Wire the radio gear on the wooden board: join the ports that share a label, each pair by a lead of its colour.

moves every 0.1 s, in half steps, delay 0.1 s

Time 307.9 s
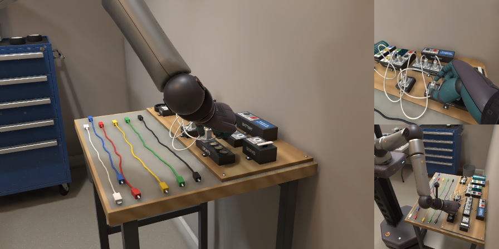C520 R514573456480577560592493539011t516529624i515566625m507544567r490542561l478540554e452471444

R505474486i500499500m500500505r500499505
R510450473r500500502
R510422463m500500502r500500502l500500501
R494404468t500502500i501497500r500500501l501499502
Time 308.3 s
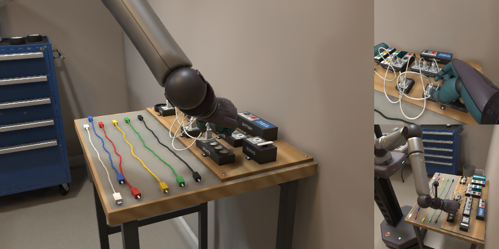C520 R515568453480577560592493539011t515529624i515565625m507543573r490540565l478541558e452469443

R465398486t501510498i502490498m500500499r500500499l501499500
R435414516498500502500t500505499i500495499m499500500r499500500l500499501
R409442548t500511497i501489497m500500498r500500498l500500499
R396470567t499495501i499505501m500500501r500500501l500500501
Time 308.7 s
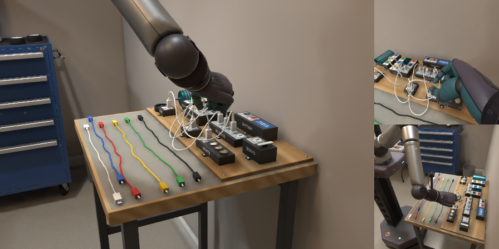C520 R510553452480578560592494538000t516535623i516558624m506543573r490540565l479539559e446457443

R386490575e441444550
R382504573498500502500
R380510569498498504500t500497501
R378516564
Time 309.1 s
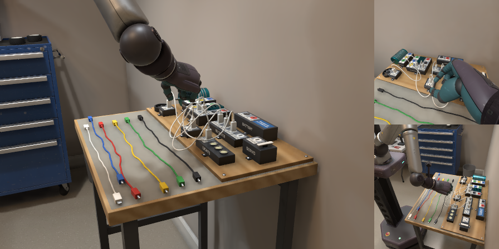C520 R489552465480578559592495538007t515531624i515563625m506543574r490540566l479539559e434445453

R375520560
R375524556498500502500
R373526552498500502500
R373526548e466488536
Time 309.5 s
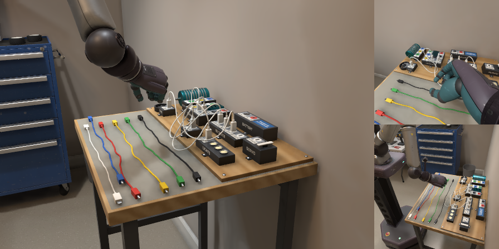C520 R472555474479578559592496538008t515530624i515563625m506543574r490540566l479539559e429441456

R373528546498498504500
R373532546
R375536548
R379544546498500502500
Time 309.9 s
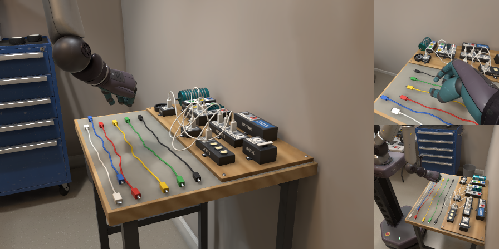C520 R451560482477578558592498539008t515530624i515563625m506543574r490540566l479539559e424439462

R383550547e494546570
R396556542498500502500e499560576
R414558537
R440556530
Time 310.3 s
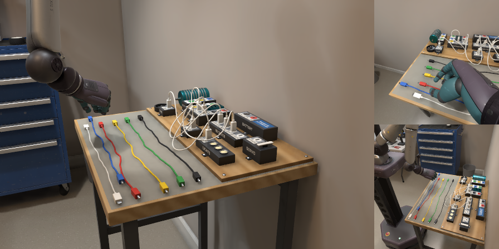C520 R433568490476579557592500539008t515530624i515563625m506543574r490540566l479539559e422445472

R461550522
R479538513
hold
hold
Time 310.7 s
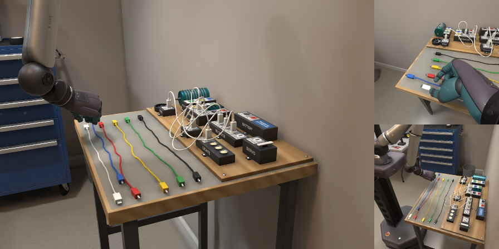C520 R427576494476579557592500539008t515530624i515563625m506543574r490540566l479539559e424456480

hold
R498500498
hold
R496500500
R491510511
R485522523
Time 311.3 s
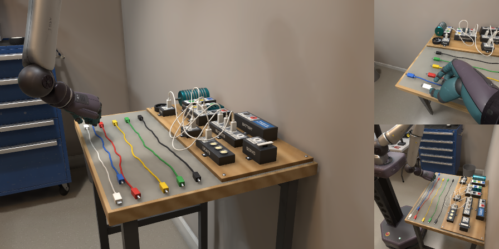C520 R426577494476579557592500539008t515530624i515563625m506543574r490540566l479539559e424458481

R485530525
R487528523
R491522511
R492514502
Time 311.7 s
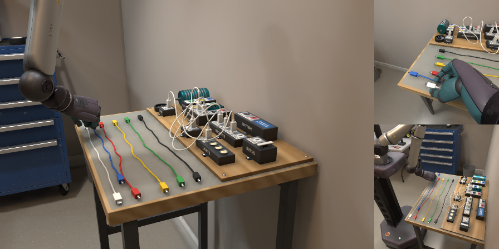C520 R425581498476579557592500539008t515530624i515563625m506543574r490540566l479539559e424461484

R494510498
R496508498
R498508498e498512508
hold
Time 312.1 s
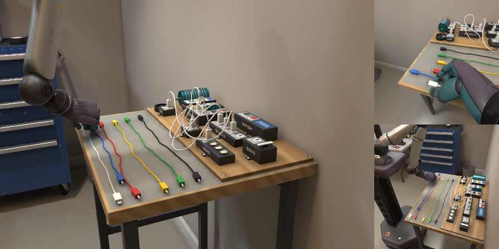C520 R424583498476579557592500539008t515530624i515564625m506543574r490540566l479539559e425464486

hold
hold
hold
Rt499506500i500496500
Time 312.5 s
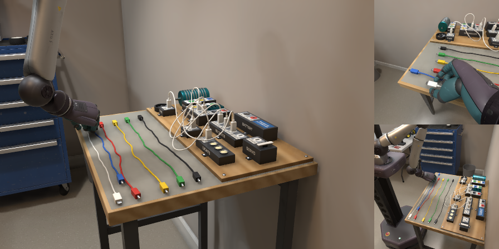C520 R424584498476579557592500539008t516530624i515563625m506543574r490540566l479539559e424465486

hold
Ri500496500
Rt499507499i501495500
Rt499508499i500497500
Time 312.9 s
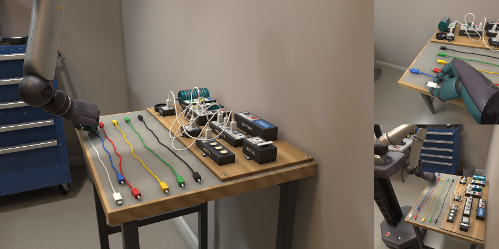C520 R423583498476579557592500539005t516532625i516560625m506543574r490540566l479539559e424465486

Rt499510497i501493498r500500499
Rt500519493i502485494m500500497r500500497l500500498
Rt501525490i504478490
Rm500500497r500500497l501500497
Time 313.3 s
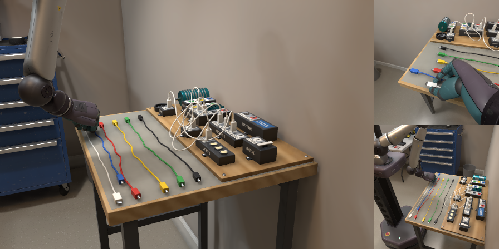C520 R423584498476579557592500539001t516534625i516558625m507544572r490540564l479540558e424465486

Rt501525490i503478490m500500497r500500497
Rm500500497r500500497l501501498
Rt502525490m500500497r500500497l500500498
hold
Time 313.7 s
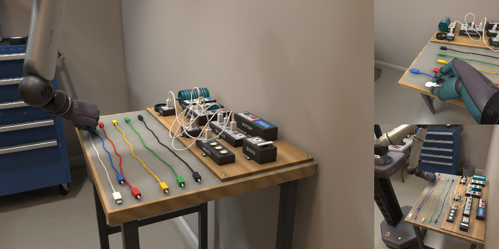C520 R423584498476579557592500539001t516535625i520557625m507544569r490540561l479540556e424465486

Rt503525490m500500497r500500497l500500498
hold
R500500498m500500497r500501498l500501498
R498498498t502519493i500482492
Rt501507498i500494498m500500501r500500501l500500501
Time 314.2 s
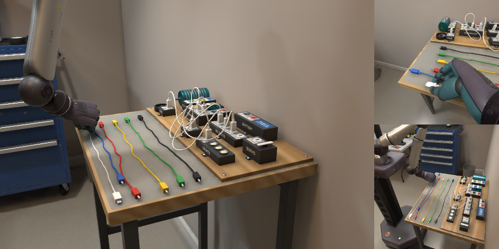C520 R423584498476579557592500539001t516535625i519557625m507544564r491540558l479541552e424465486

Rt500499500i501501500
Rt500497500i501503500
R498500498t500495500i500504500
Rt500495500i498505500m500500504r500500502l500500502
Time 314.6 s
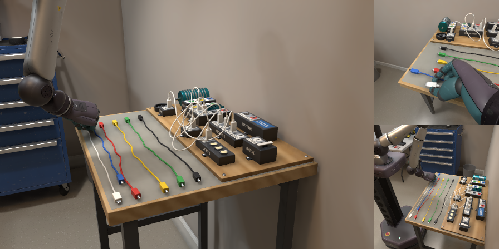C520 R423583498476579557592500539004t516533625i519560626m507544566r491540559l478540553e424465486

Rt499496500i497503500m500500506r500500504
Rm500500506r500499503
Ri498500500m500500504r500500502l500500502
Rt498498500r500500502
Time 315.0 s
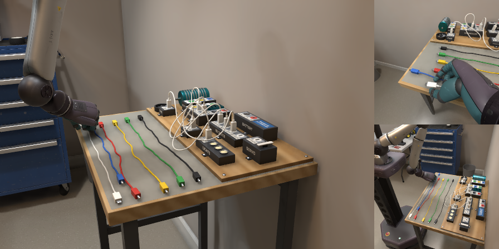C520 R423584499476579557592500539009t516530625i517564626m507543571r491540562l478540555e424465487

Rm500500502l500500502
Rr500500502l500500502
Rr499500502l501499503
Rt498499500l501499502
Rt497499500
R500500498500494500500
R500502500500480500500
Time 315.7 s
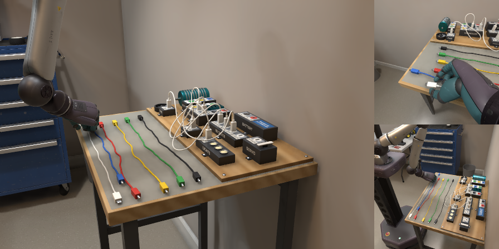C520 R423584499476579557592500539010t516529624i516564626m507543574r490540566l479539560e424465487

R502502500500474500500t499504500i500494500
hold
Rt499505500i500493500
Rt500505500i501491499
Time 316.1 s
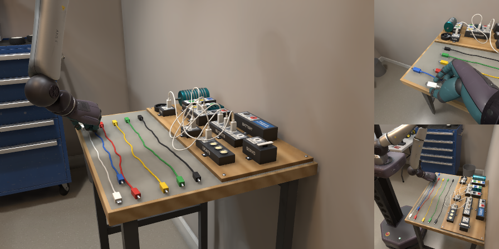C520 R424584499470579554588500548007t516531624i516562626m507543574r490540566l479539560e425464485

Rt500505500i501490499
Rt500501500
Rt500509497i502487495m500500499r500501499l500500499
Rt501517493i504479491m500500497r500500497l500500497
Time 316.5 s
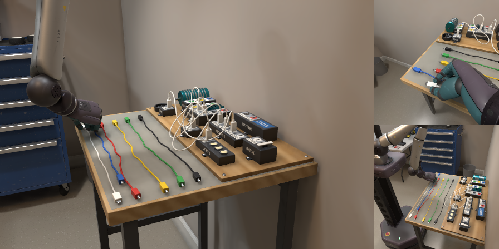C520 R424583499470579554587500550002t516534625i516559627m507543574r490540566l479539560e425464485

Rt502524490i505474488
Rm500500497r500500497l501500497
Rt501522492i502475489m500500497r500500497
Rt502522491m500500497l501501498
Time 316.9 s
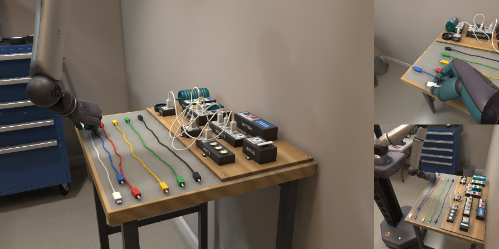C520 R423584499469579554587500550001t516535624i516558626m507543571r490540563l479539557e425464485

Rm500500497r500500497l500501498
hold
Rm500500497r500501497l500500498
hold
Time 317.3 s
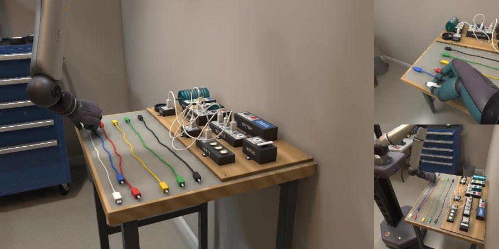C520 R423584499469579553587500550001t516535624i517558626m507544567r490540559l478540553e425464485

R498500498m500500497l500501498
R500486498
R506470494m500501498r500501499
R525446486494500496500t502519493i503479491l500501499
R547428475485500491500t502512497i502485495m500501499r500501499e450394461
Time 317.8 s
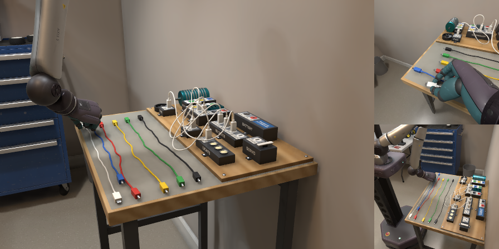C520 R424582499469579553587500550001t515535624i517558626m507544564r490541557l478541552e425462485

R572420464477502485500t502510497i501487496r500501499
R591422454469502482500r500502499
R607432447465504480500i501488496
R617440445461504478500
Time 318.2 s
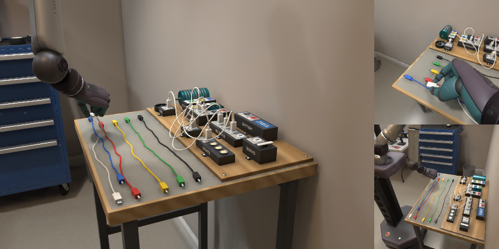C520 R433571494475586545587500549002t516534624i516558627m507545563r490542556l478542551e416445477

R619448443458504476500t501513496i502486495
R617454445456504477500t501515495i502484494e452454471
R615458445454504477500t501513496i502487495
R613464449454506475500t502515495i503485494
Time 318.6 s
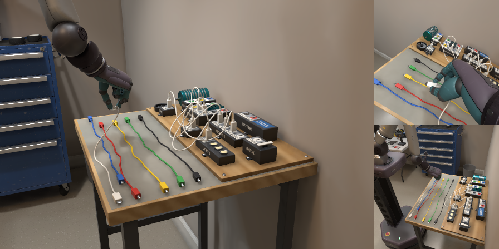C520 R453563484486596525588500548002t516534624i516558626m507545563r490543556l478542551e408433468

R611466451454506475500t502517494i503482493
R609470453454506475500t502519493i504480492
R611472455454504477500t502522492i504478491
R612474459454504477500t502523491i503476489
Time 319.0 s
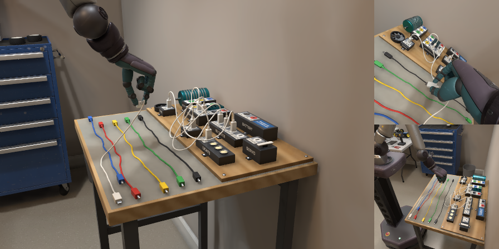C520 R474557474501600496590500545002t516535624i519558626m507545563r490543556l478542551e404431469

R616474463454504477500t504523491i501475489
R618478469454504477500i503476489
R625480474454504477500t504522491
R629486482455504479500
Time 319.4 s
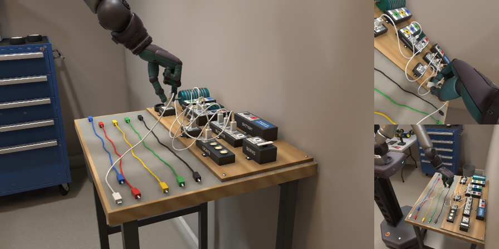C520 R491554468512596474590500543001t515535624i517558626m507545563r490543556l478542551e406435473

R634494492457504479500
R636506500457504479500e565586542
R632530504459504480500e569610548
R622554503463504482500e571630550
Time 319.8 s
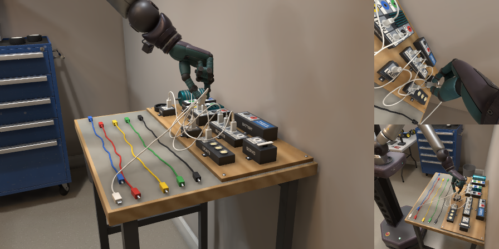C520 R513552465521585451591501540001t515535624i519557626m507545563r490543556l478542551e414446480

R598574498469502486500t505522491e559638550
R572582492475500487500e543630545
R543574489483500491500
R525560488
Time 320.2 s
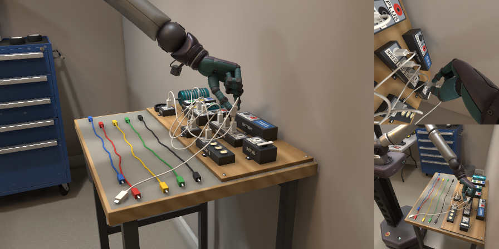C520 R531561465526571435592501538001t516535624i519557626m507545563r490543556l478542551e424465487

R513538491t505519493i501479491
Rt500512496i499485494
Rt500510497i501487495
Ri502487496
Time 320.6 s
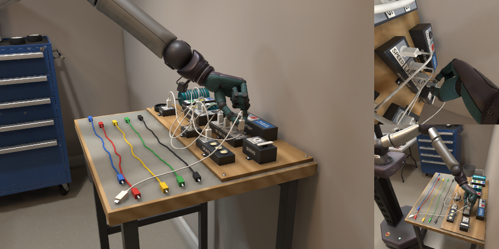C520 R534569463528568432592500538002t517534624i516557626m507545563r490543556l478542551e427475489

hold
hold
hold
hold
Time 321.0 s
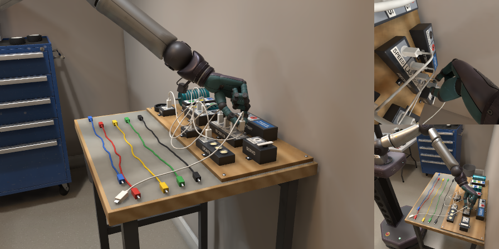C520 R534569463528568433592500538003t516533624i516557626m507545563r490543556l478542551e427475490

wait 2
R494498498
R488498499
R482498499
R482502499
R486508499
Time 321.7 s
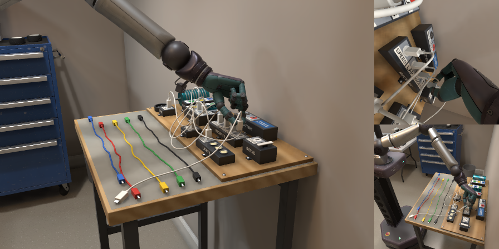C520 R533569464528568433592500539003t516533624i516557626m507545563r490543556l478542551e426475491

R494512498
hold
hold
hold
